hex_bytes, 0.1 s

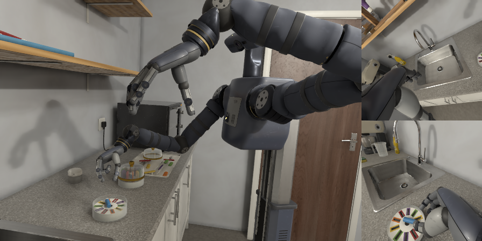R -254 347 844, 22 81 -55, -92 -2 -40, 15, tips 15 26 124, 15 68 125, 6 44 74, -10 40 66, -22 39 60. L -35 43 479, 0 100 0, 99 0 17, 96, tips 15 12 123, 21 -106 124, 4 -106 125, -13 -107 122, -28 -104 102. Base. Camera 463, 1 13 99, 100 -5 0

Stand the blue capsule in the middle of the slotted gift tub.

7FF82986C81881D7D6D6E800800800800800800800800800800800800800800800800800800800800800000800800800800800800800800800800800800800800800800800800
